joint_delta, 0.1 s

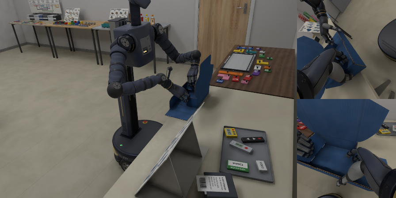R joints 37 53 -69 125 29 -49 88, 426 -72 805, -9 57 -81, 100 3 -9, 88, tips 16 -8 124, 22 94 126, 12 95 125, -18 99 121, -28 91 108. L joints 17 34 -25 117 64 -84 -54, 424 132 800, 19 2 -98, 4 100 2, 42, tips 14 -18 124, 20 -75 125, 4 -75 125, -12 -72 122, -28 -74 110. Torso joints 650. Base. Camera 987 -1339 1543, -48 73 -48, 85 52 -6

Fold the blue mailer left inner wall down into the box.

R500499494480532511496499t499502500i499500500m492500500r506491501l500500500 L506499483499478492503488t501491499i501505500m500502500r500501500l500502500 T499 B500500500
